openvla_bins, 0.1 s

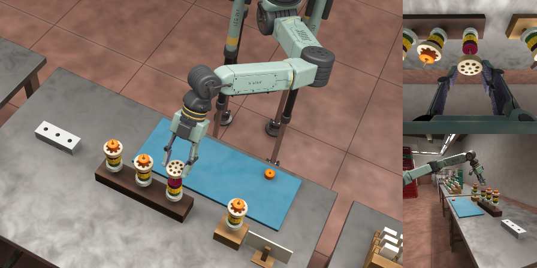R -66 82 1482, -30 86 40, 88 41 -22, 50. Base. Camera 1457, 8 -60 -80

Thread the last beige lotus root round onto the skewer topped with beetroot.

127 133 134 128 128 128 103 128 128 128
